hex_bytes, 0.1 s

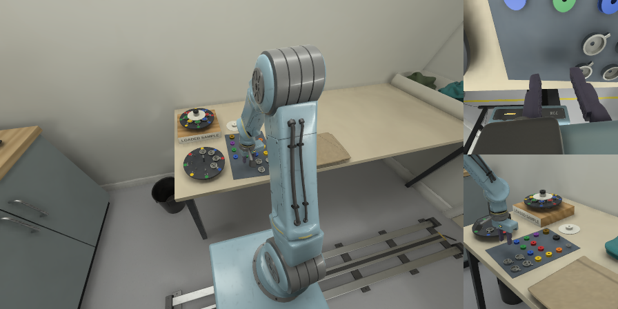R 63 570 481, 0 100 1, 92 0 40, 35. Camera 638, 0 74 67, 100 0 0

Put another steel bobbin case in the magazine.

78B89E850809809882837
